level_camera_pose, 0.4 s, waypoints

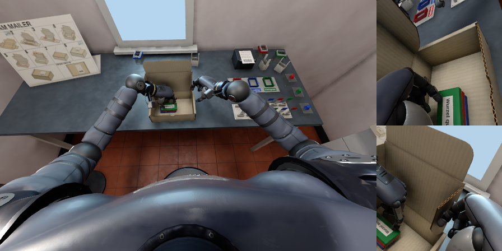R 33 492 396, -43 90 9, -36 -26 90, 28, tips 15 17 124, 14 77 125, 6 44 75, -10 40 66, -22 39 60. L -105 586 402, 0 100 1, -88 1 -47, 27, tips 15 -17 124, 15 -76 126, 6 -43 74, -10 -40 66, -21 -39 59. Base. Camera 1397, 0 90 43, 100 0 0
R508623349457590509464474590028t500500500i500500500m500500500r500500500l500500500 L474647351500600501412501453027t500500500i500500500m500500500r500500500l500500500 B500500500

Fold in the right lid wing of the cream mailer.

R502621354457590508464474590027i501498500m500499500l501500500 L473648350500600500412500453029t501501500i500497500
